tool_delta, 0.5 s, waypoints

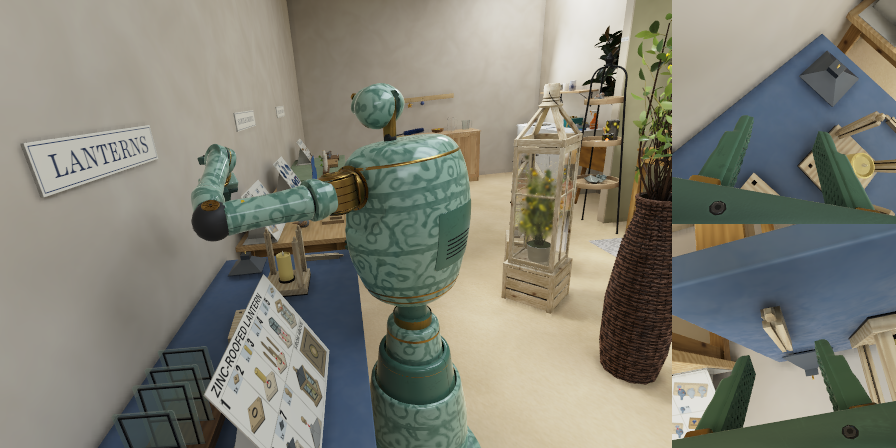R -11 620 1513, -81 59 3, -3 2 -100, 52. L -426 292 1159, -37 77 52, 82 1 57, 52. Base. Camera 689, -3 33 95, 99 10 0

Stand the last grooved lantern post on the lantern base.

R494491559501516504500 L500500500 B500500500
